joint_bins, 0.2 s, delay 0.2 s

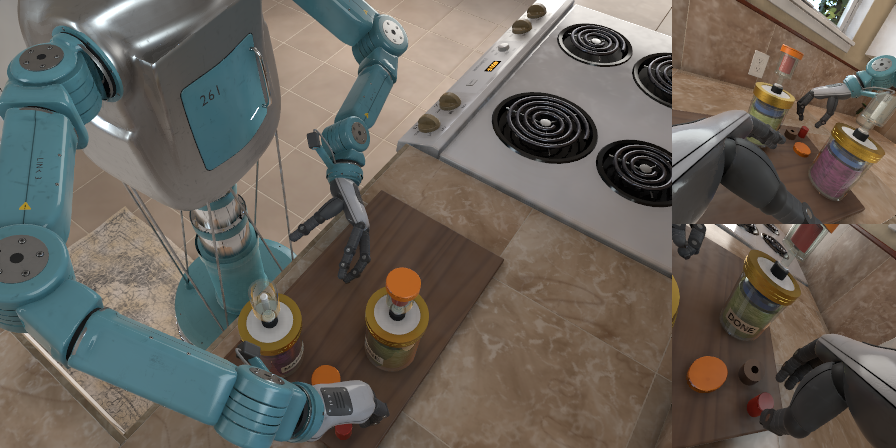R joints 91 54 -103 66 122 -46 -47, 579 -358 74, 0 0 -100, 71 71 0, 38, tips 16 21 124, 21 73 125, 4 74 125. L joints 55 21 -83 103 12 -28 118, 415 -150 95, -17 -89 -42, -98 19 0, 96, tips 15 12 123, 21 -101 126, 4 -106 125. Torso joints 375. Base. Camera 674 -535 810, -30 51 -80, 86 51 -1

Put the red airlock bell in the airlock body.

121 126 130 125 129 131 124 101 128 128 128 128 128 128 128 128 128 128 128 128 128 128 128 128 255 128 128 128 128 128 128 128 128 128 128 128 128 128
